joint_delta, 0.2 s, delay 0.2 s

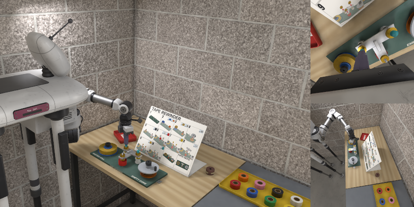R joints -64 104 92 129 80 80 -45, 616 -6 111, 1 -1 -100, -31 -95 0, 0. Torso joints 643. Base. Camera -472 -1221 996, 69 63 -36, 68 -73 3

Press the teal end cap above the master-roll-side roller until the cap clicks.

R508489527497521489497501 T498 B500500500
